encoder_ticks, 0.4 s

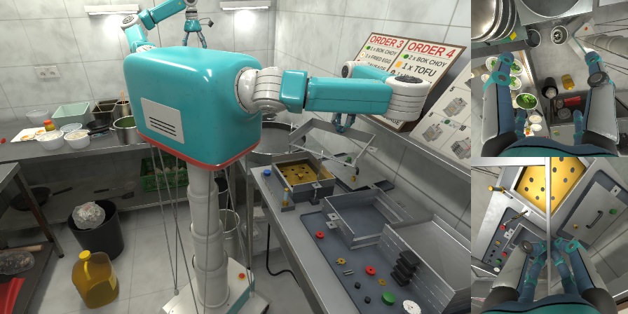R joints 55 77 -53 112 90 -89 91, 406 -359 310, -3 2 -100, 72 -70 -4, 2, tips 0 -7 122, 8 0 122, 0 8 122, -8 0 122. L joints 85 88 -54 100 -70 111 -54, 397 416 536, 0 0 -100, 0 -100 0, 126, tips 0 73 123, 73 0 123, 0 -73 123, -73 0 123. Torso joints 660. Base. Camera -541 -649 746, 65 56 -52, 65 -76 -2
2670,2923,1450,3324,3077,1031,3080,2,0,-7,122,8,0,122,0,8,122,-8,0,122,3011,3050,1434,3181,1248,3315,1436,126,0,73,123,73,0,123,0,-73,123,-73,0,123,660,0,0,2048

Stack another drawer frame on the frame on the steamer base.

2774,2775,1400,3225,3037,984,3459,0,0,21,97,-28,0,84,0,-30,82,30,0,82,3014,3049,1435,3179,1249,3319,1437,126,0,73,123,73,0,123,0,-73,123,-73,0,123,658,0,0,2048
